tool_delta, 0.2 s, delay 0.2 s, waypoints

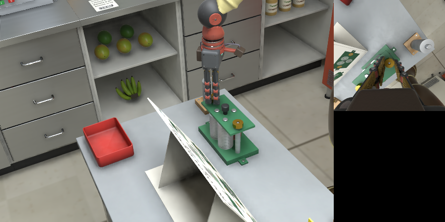R 76 825 1161, -1 100 0, 29 0 96, 29. Base. Camera 968, -5 60 80, 100 9 0

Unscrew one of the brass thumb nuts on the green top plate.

R500500501500499404491 B500500500
